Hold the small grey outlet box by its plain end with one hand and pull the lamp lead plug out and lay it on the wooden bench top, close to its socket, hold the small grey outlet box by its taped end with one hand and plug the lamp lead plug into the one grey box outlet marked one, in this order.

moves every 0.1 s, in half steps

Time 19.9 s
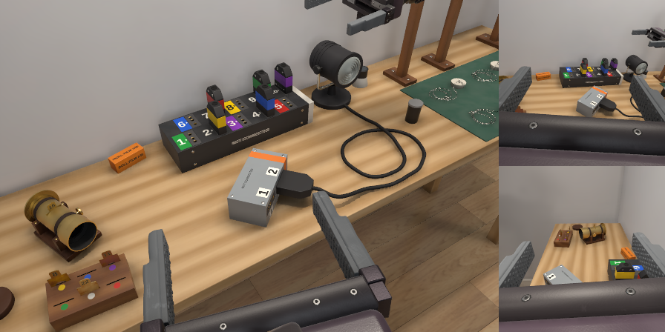C542 R526572430414507449449493586110e648553416 L491557300478507597597495522110e569556187

R502498499500500500496 L502498499
R500502493500502497500 L502504510497502500500
R493510483501508492489 L502514530493504500497
R489518474500512486500 L499526550487508502500e443504516
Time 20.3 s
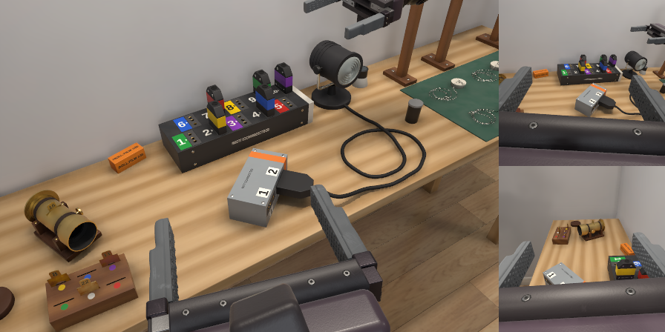C542 R525574428413511453452495587109e649554415 L491559305480511597598496520107e565556187

R486524466501516480500 L498536567482510503500e429526535
R482530461501520477491 L499542582480512502500e421538551
R480534458502522474500 L501546588478514503500e415540567
R482536457502522474493 L502548589475514503496e418536578
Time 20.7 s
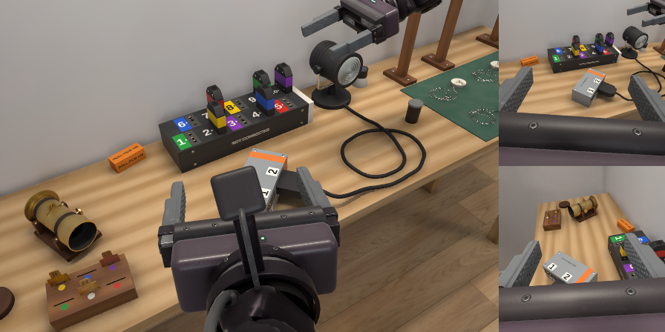C542 R521581419410527466465502594086e652558410 L490569323489526596599500511103e548563198

R484536457500522473500 L502550589475514503500
R484536460500522473495 L502552587475516503500
R484538460502522472500 L501552585475516503500
R485538462502522472496 L500552580475514503497
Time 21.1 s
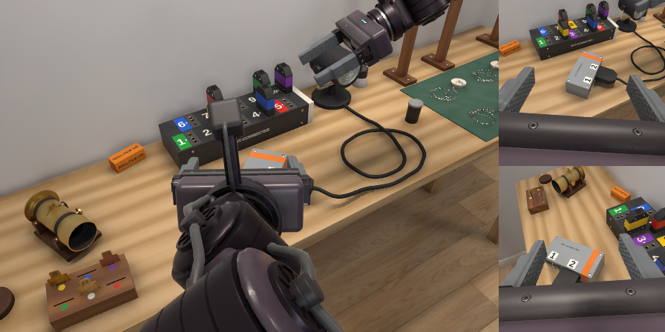C542 R517590411413546481482507598076e651558410 L490580342500543590600503499100e532567216

R486538463500522473500 L501552575475514503500
R489538464500522473497 L502552572475514503500
R492538464503522473500 L500552569475514503500
R491538467503522473500 L500552566475514503500
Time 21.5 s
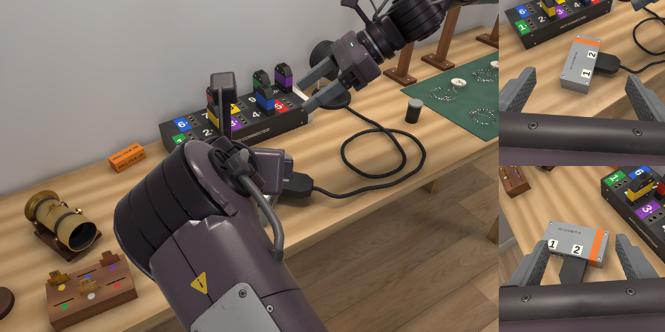C542 R514599403423563496501508600073e644558415 L489593359508559580599504487100e520565236

R491538467500524473500 L501552560476514505500
R494538470500524473497 L502552558476514505500
R496538473500522473500 L500552556475514503500
R496538473500522473500 L500550552477514502500
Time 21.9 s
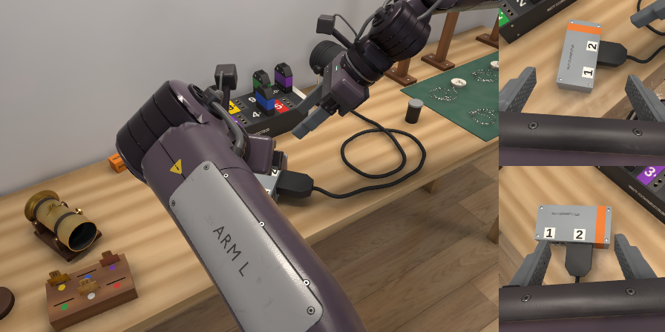C542 R512608397438578509520505598070e629561421 L489605372516573566597502475100e514558258

R496536473502520474500 L499550547478512503500
R497530475501516477500 L500544539481510504500
R498520480500512483500 L501530526485508503500
R500510486502508489500e448520488 L502518513491504501500
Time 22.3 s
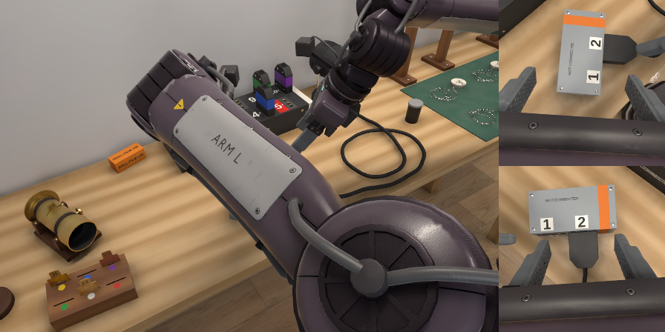C542 R511614393451586515532501595070e611572416 L489614380519581555595500468100e514549278

R503504493 L502506503497502502500
hold
hold
hold
hold
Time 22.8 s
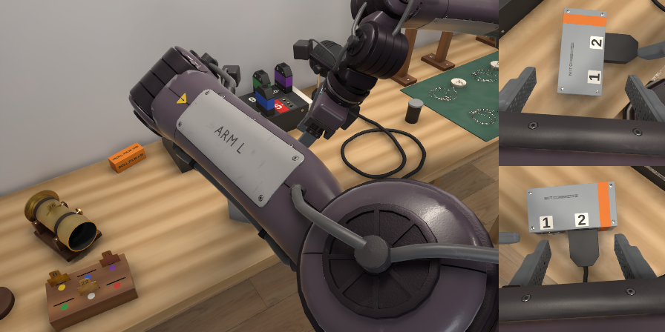C542 R511614393453587516532500595070e608572415 L489614381518582554594500467100e515548280

R500498497
R502496496 L505496497
hold
L504498495
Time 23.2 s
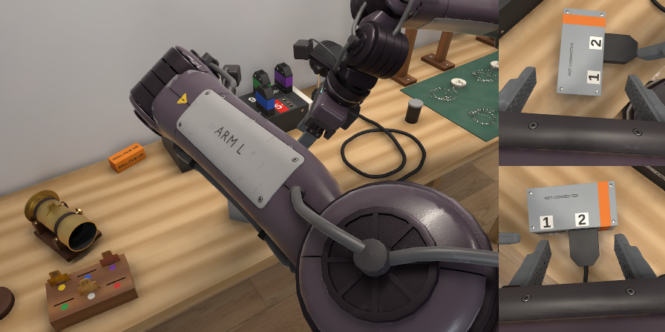C542 R511614393453587516532500595070e608572415 L489614381519582554594500467100e515549280

hold
hold
hold
R502508499e497510500 L502506496e504508509
R502524499e497526500 L502522496e504524509
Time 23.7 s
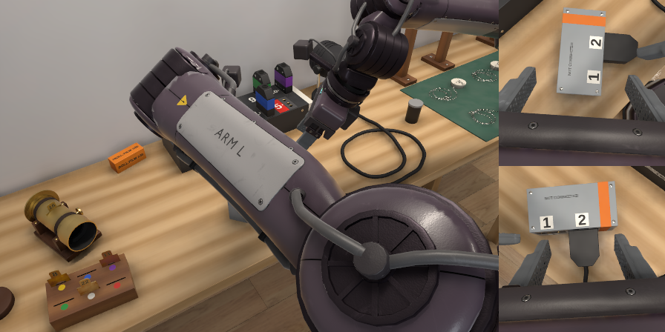C542 R511615393453587516532500595070e608573415 L489615381519582554594500467100e515550280

R503538498e497538500 L503538498e504536509
R500544497e500542500 L502542499e502538510
R500542497e500540500 L500542497e503536508
R502532499e494540499 L502532496e499534506
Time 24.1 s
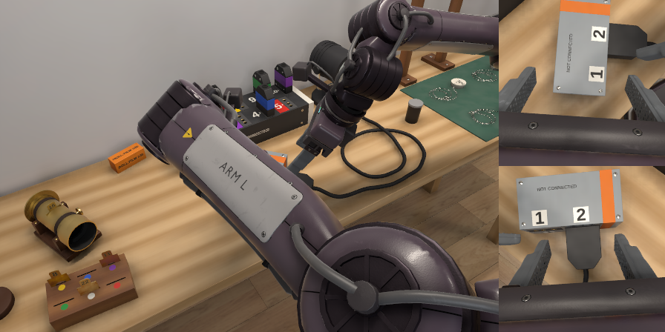C542 R511624393453587516532500595070e609581415 L489624381519582554594500467100e515559280

R503516498e493528500 L502516496e499522506
hold
hold
hold
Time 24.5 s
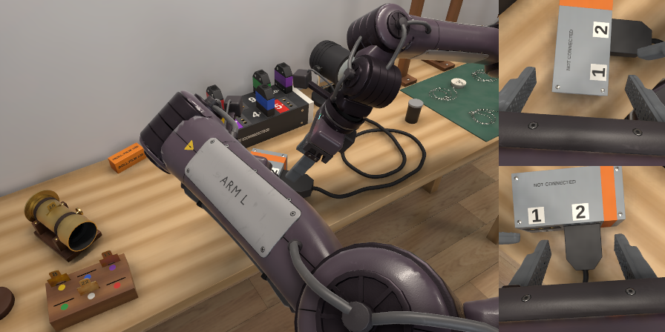C542 R511627393453587516532500595070e608585416 L489626381519582554594500467100e515562280

hold
R497510500 L504514502
R494522499500502500500 L506530505
R494532499 L508544511
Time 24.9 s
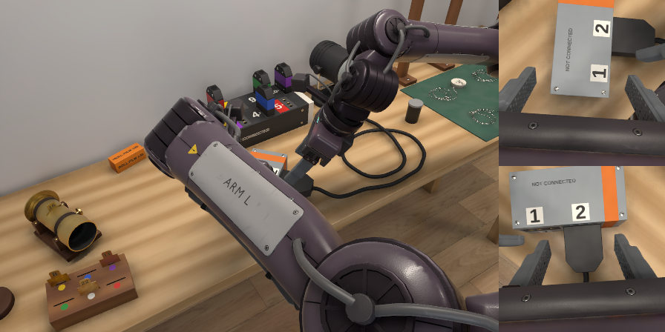C542 R510629393453587517533500594070e609585415 L489630382519582554594500467100e516562282

R493538500 L509552513499500498500
R494538502 L510554510
R496534501 L507548507
R499528498 L505538504e525490539
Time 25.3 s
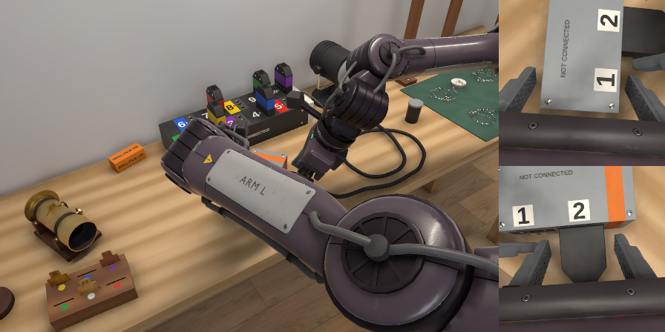C542 R509638393453587517533500594070e611584416 L491642385520582554594499467100e521562291

R500520497 L503526500e522488531
R502508499 L502512496e517492520
Le510496510
hold
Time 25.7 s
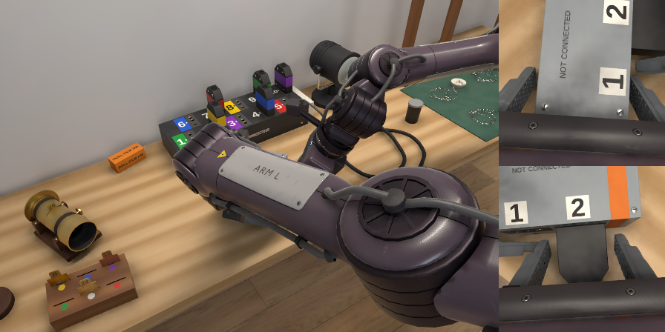C542 R509641393453587517533500594070e612584416 L490646385519582554594499467100e524561295

R500498497500500500460 L504498495502498499460
R500498497500500500460 L505498497502498499460
R500498497500500500460 L505496497500500500460
R502498499500500500460
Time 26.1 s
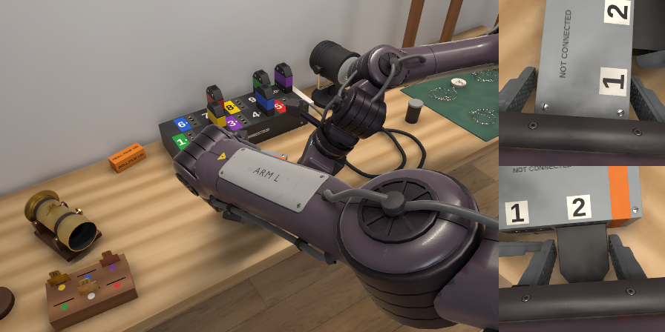C542 R509641393453587517533500594051e612584416 L490646386519582554595499468099e524561296

R502498499500500500460 L504496495501500502460
R502498499500500500490 L505498494501500502460
R500498497500500500490 L504498492500500500490
R502498499501500502490 L504498495500500500490
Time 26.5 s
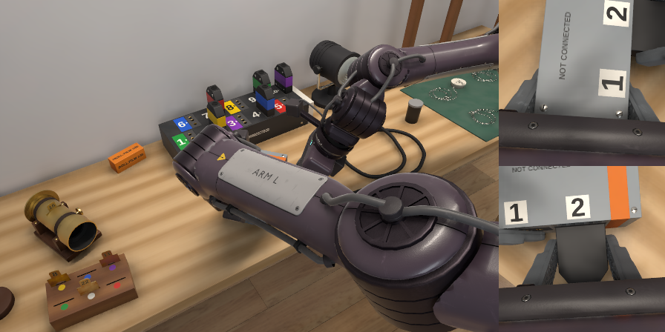C542 R509641393453587517533500594051e612584416 L490646386519582554595499468075e523561295

L504498495500500500490
hold
hold
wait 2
R505500497499500498500 L498502494500496500500
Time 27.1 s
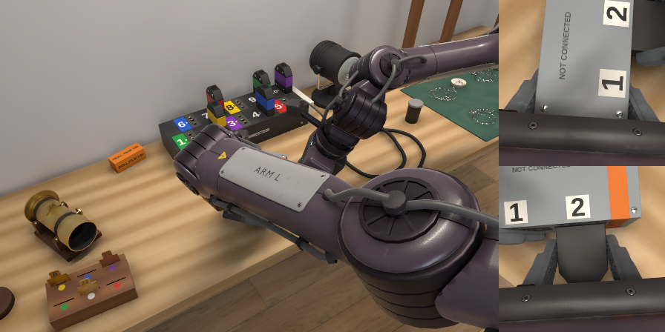C542 R509641393453587517533500594051e613584416 L490646386519582554595499468075e524561295

R510502493 L493506493500492500500
R513504491498498497500 L487510492498488501500
R518506487498496494500 L480512492498484501500
R523508484498498494500 L474512491498480501500
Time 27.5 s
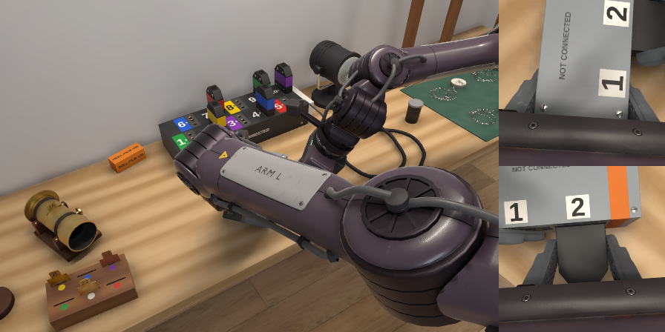C542 R509641393453587516533500594051e612584416 L491646386519582554595499468075e524561296

R526508482497502492500 L471512491498478501500e492510481
R528508480 L473512492500480503500e492508486
R529506482498498494500e513506494 L478512493500486503500e499504496
R528504488498498497500 L487510495500492503500e500502500
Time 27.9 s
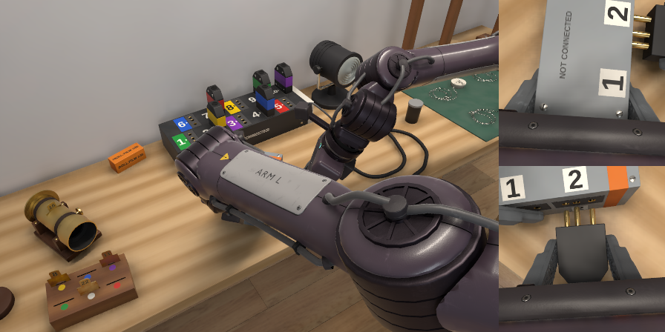C542 R514641391455588516533500594051e614584416 L488646385516582555596499473075e522561293

R517498496498498501500 L505506497500504503500e502500503
R513494498501498504500 L515502497500508503500e498500504
R515494497502500503500 L519498496498510501500e500496503
L517498496498508501500e502494503
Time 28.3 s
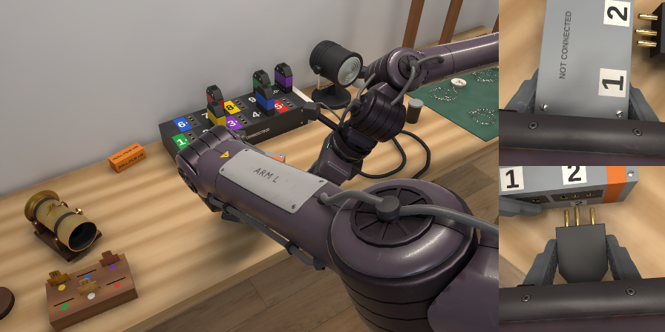C542 R516641391453587516533500594051e618582417 L490646385519582555595499469075e521561292

Le505494507
hold
hold
R506504491501506502500
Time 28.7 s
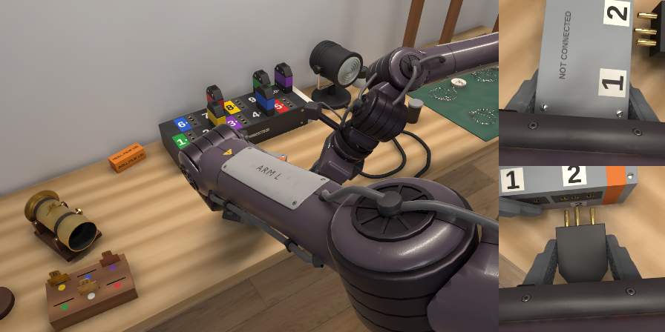C542 R516641391453587517534500594051e618582417 L490646385519582554595499468075e521560292

R510512486501514502500
R515516480500520500500
R515520480500520500500 L505496497
R513522484501514502500
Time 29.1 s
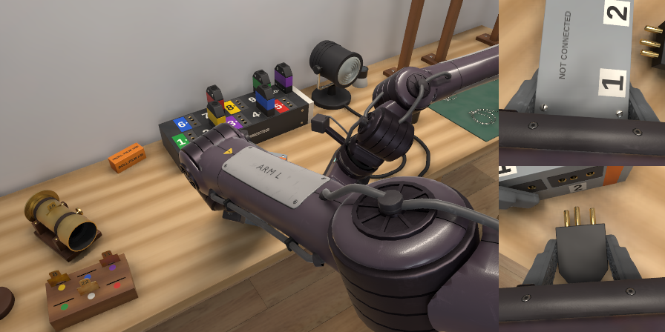C542 R519645387456587523546500589051e619584415 L490646385519582554595499468075e521560292

R507520493501508502519 L505496497500500500523
R503510498
hold
hold
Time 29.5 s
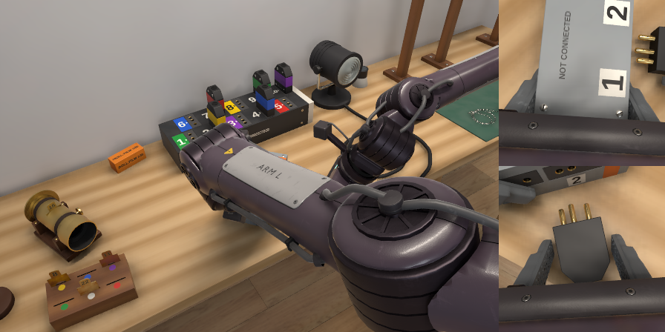C542 R519648386456586524548500588070e618583416 L491646385519582554595499468078e521560292

hold
hold
hold
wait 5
L504498495
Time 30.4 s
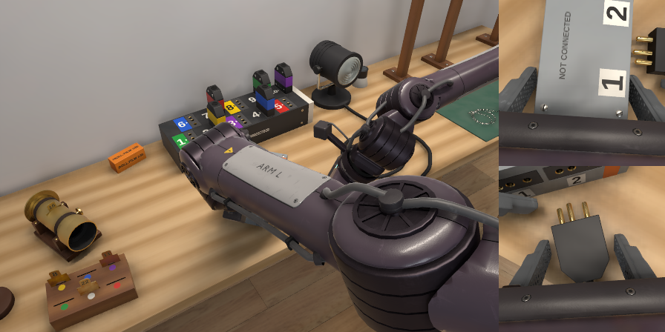C542 R519648386456586524548500588070e618583416 L491646385519582554595499468098e521560293

L505496494
hold
hold
L502498496
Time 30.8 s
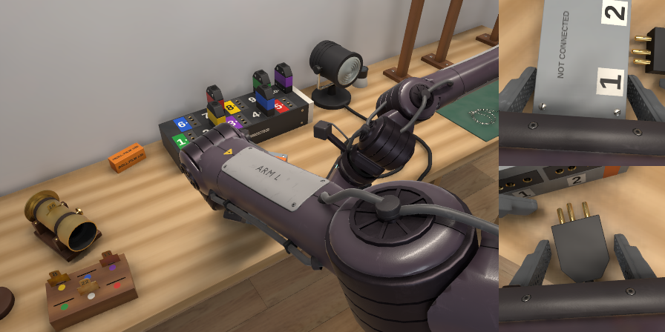C542 R519647386456586524548500588070e618583416 L491646385519582554595499468098e520560292

R502496499 L502496496
R503484500500494500500 L500478490
R504466502500484500500 L498456484503500500500
R503450508500474500500 L497438478503498500500
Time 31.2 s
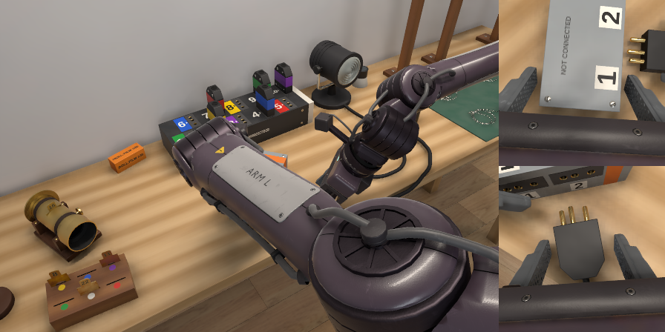C542 R520644387454586522543500590070e620582417 L490641384519582554595500468098e517559286

R502442513500468497500 L500432476501494502496
R501450519500466497500 L507442478501486502500
R497462524500464497503 L517462483502478499492e488520442
R492474527499464496500 L524480485502472499500
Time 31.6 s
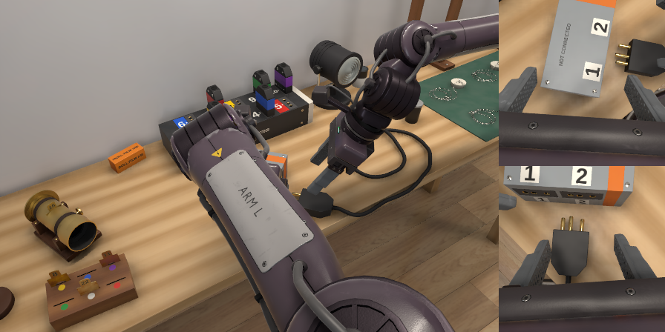C542 R519633392452587508515499599070e621576422 L492629379511581557598500481096e511560272

R491480529499464496505 L527490486503468500488
R488484528502462496500e492480513 L530494486503464500500
R488486528502464496507 L531496488504464499496
R490488527499464496500 L531498488504464499500
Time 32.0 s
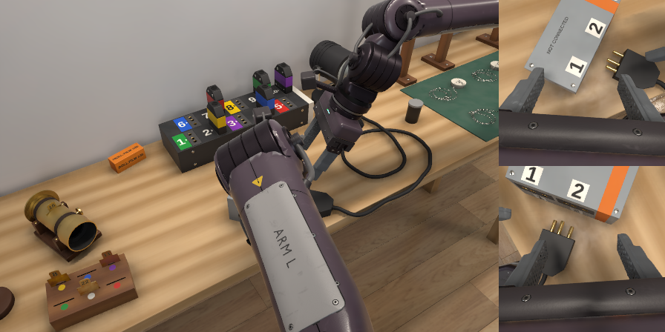C542 R516630398454589495487499599077e620570425 L498628377495580560600501507082e512567262

R490488527499464496500 L529500489502464499497
R487488524502464496500 L530500494502464499500
R486490522502466496505 L527500496503464500500
R484492516502466496500 L528502498501464502500
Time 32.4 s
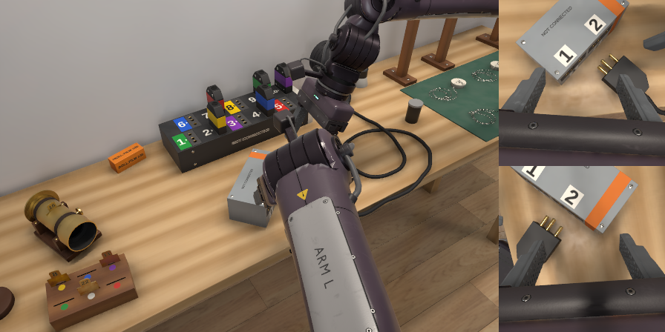C542 R513628404460590484461499592082e615568427 L504628376479579557594500535079e515573259

R485492513502464496500 L527502500501464502495
R483494510502464496500e456490507 L525502504501464502500
R481496508502466496505e451484507 L525502507503464500500
R480496507503466498500e449486504 L524504510503464500500
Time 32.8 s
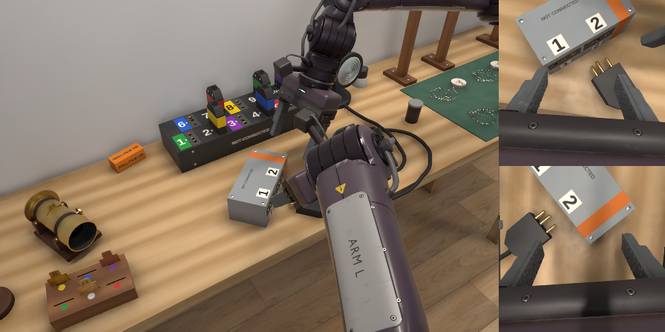C542 R509627406467591476440499580087e605566428 L509629377465578551582500557074e519578263

R481496501503466498504e447488501 L522504511501464502500
R478498501503466498500e443488499 L524504513501464502500
R476498497503466498503e439488494 L520504515501462502497
R477500495503466498500e438486492 L522504517501462502500
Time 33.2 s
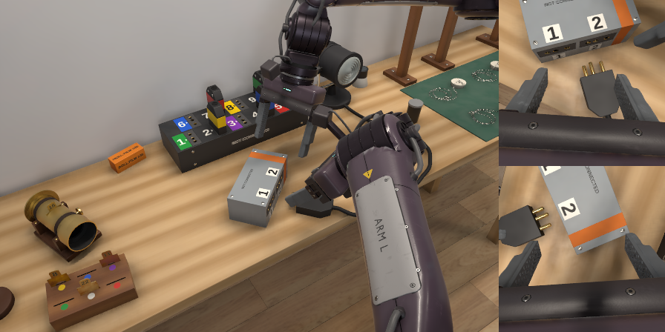C542 R504627407477593470419499559094e594563428 L514631381450578538560500580074e526583273

R477500495503466498503e437482491 L522504517502464503500
R479500495503468498500e439480489 L522506517502466503500
R479498495503470498500e442478487 L520504515501468502500
R485498496503476498500e452482487 L517502510501476502500
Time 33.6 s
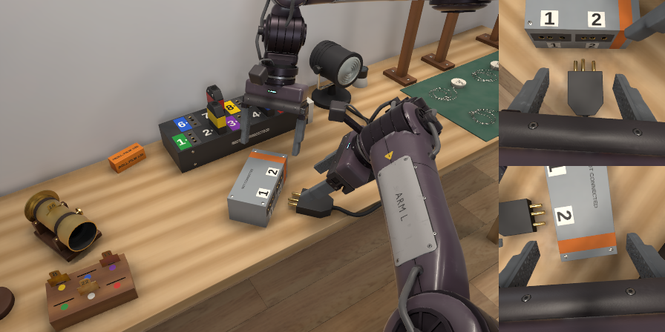C542 R499628406486593468408500540097e582559426 L518632384441577526541500591071e533584284

R489498498503484498500e466484490 L511500505501484502500
L506500501
L504498499500498500500
hold
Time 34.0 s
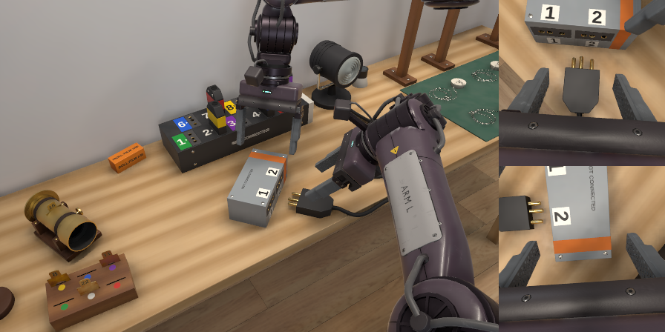C542 R498628406489594468406500533097e578556425 L519632386439576522533500594071e535584287

hold
hold
hold
L499500498
L497500500
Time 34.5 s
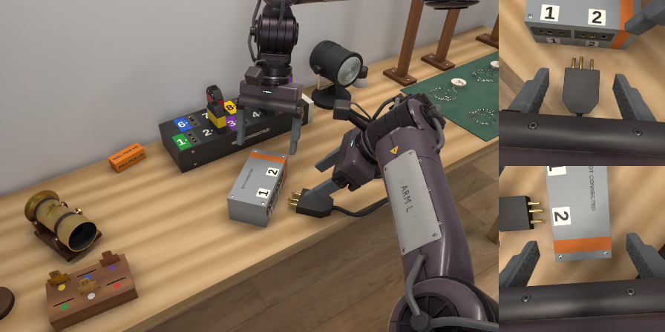C542 R498628406489594468406500533097e578556425 L519632386439576522534500594071e535584287

hold
hold
hold
R501512494 L499510498500502500500
R500530490e493498497 L499524498500506500500
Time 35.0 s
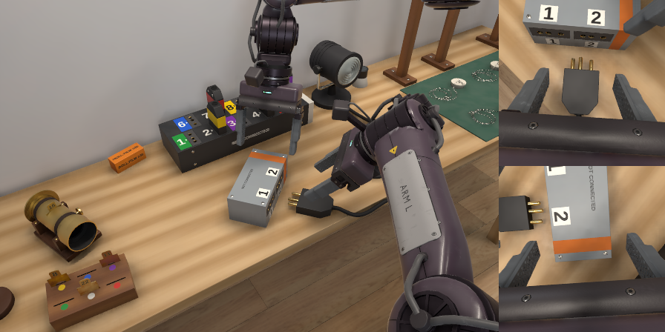C542 R498628406489594468406500533097e578557425 L519633386439576522534500594071e535584287

R498544487e490494497 L497534500500508500500
R495548486500500503500e488494496 L498540501500510500500
R498550487e488502494 L498540501500508500500
R500548490e484504492 L500536500502506499500
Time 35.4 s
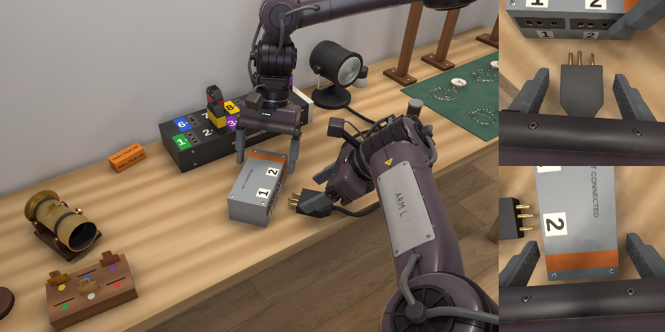C542 R497640404488594468406500533097e576556424 L518642386441576526540500592071e533582287

R501540492e484504492 L502528499
R501526494e485504493 L500520497
R500512497 L502510499
hold
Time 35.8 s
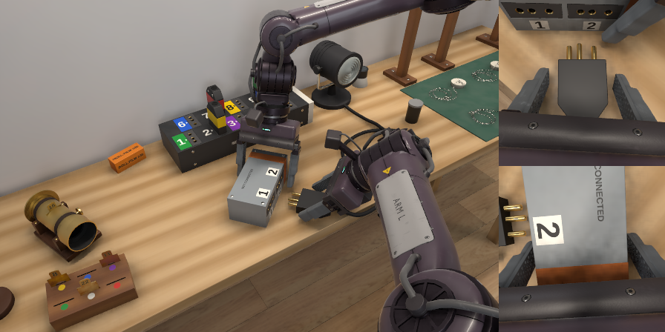C542 R497646403488594467406500533097e575557423 L518647387442577527541499591071e533582287

hold
R502498496500500500460 L500498497500500500460
R502498496500500500460 L500498497500500500460
R503498498500500500460 L500498497500500500460
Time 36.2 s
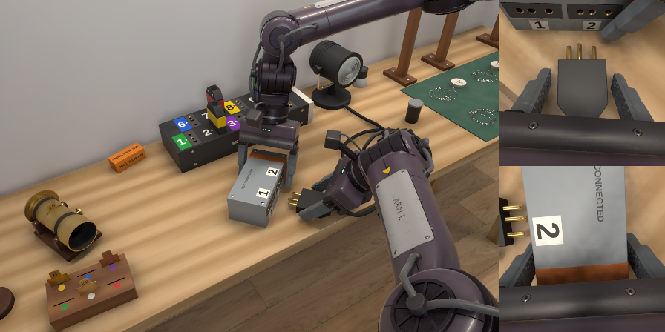C542 R496647402488594467406500533083e575557423 L518647387442577527541499591060e533582287

R502498499502500499460 L502498499500500500460
R502498499500500500460 L502498499501500502460
R500498497500500500490 L502498499501500502490
R500498497500500500490 L500498497500500500490
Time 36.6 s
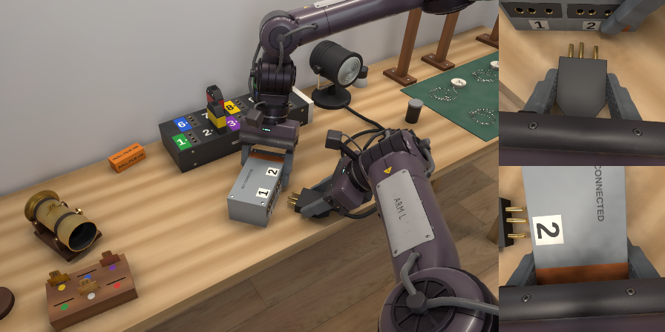C542 R497647403489594467406500533075e575557423 L518647387441576527541500591051e533582287

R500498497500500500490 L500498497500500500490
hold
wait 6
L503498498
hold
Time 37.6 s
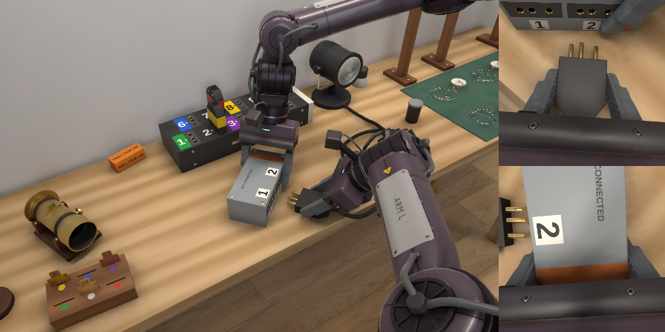C542 R496647403489594467406500533075e574557423 L518647387441576527541500591051e533582287

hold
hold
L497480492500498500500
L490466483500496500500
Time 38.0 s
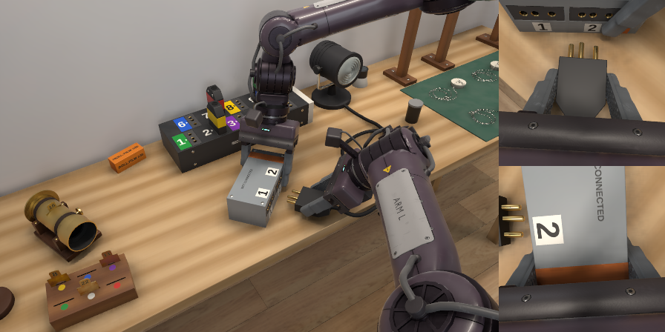C542 R496647403489594467406500533075e574557423 L517644386441576526540499592051e533582287

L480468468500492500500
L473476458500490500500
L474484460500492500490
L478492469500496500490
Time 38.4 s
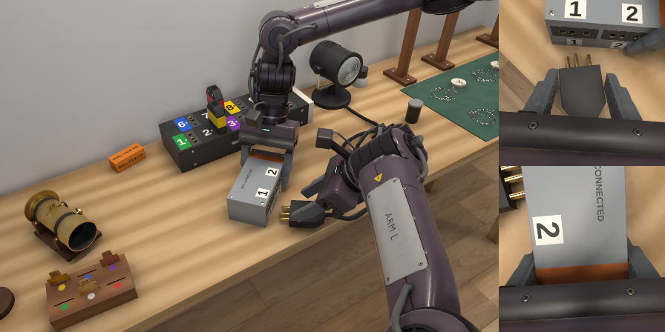C542 R496647403489594467406500533075e574557423 L512640378440577523535499594044e531584280

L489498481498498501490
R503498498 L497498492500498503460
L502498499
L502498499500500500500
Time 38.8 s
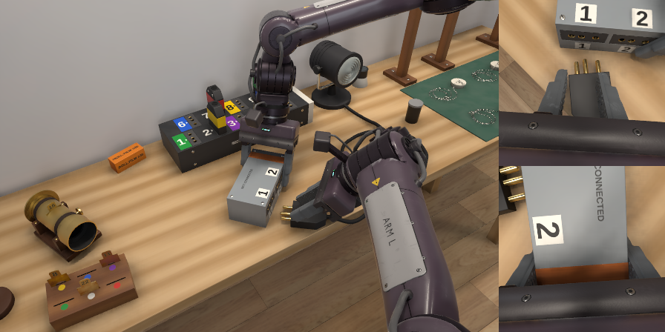C542 R496647403489594467406500533075e575557423 L511640377439576522534500594032e530584278

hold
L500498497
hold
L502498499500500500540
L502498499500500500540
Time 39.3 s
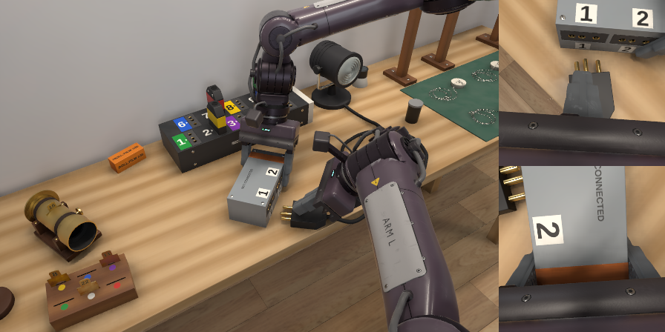C542 R496647403488594467406500533075e575557423 L511640377439577522534500594000e530584278

L500498497500500500540
L500498497500500500540
L502498499500500500540
L502498499501500502540
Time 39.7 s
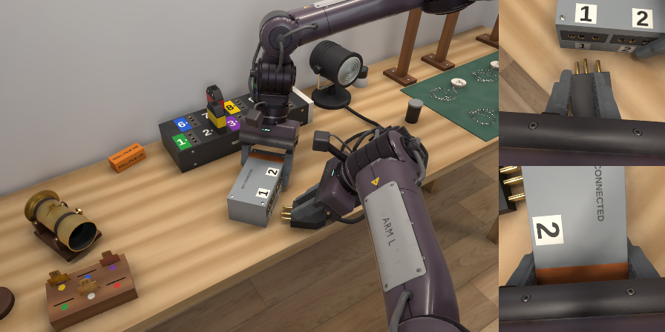C542 R496647403489594468406500533075e575557423 L511640377440577522534500594029e530584278

L500498497501500502540
hold
hold
hold
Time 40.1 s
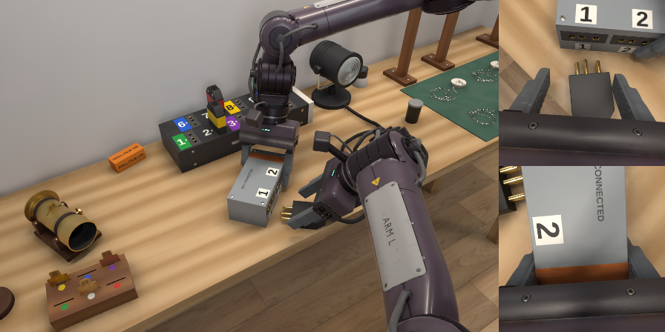C542 R496647403489594468406500533075e575557423 L511640377439576522534500594069e530584278

hold
hold
L506504501500494500500
L510512503499486498500
L512518504499482498500
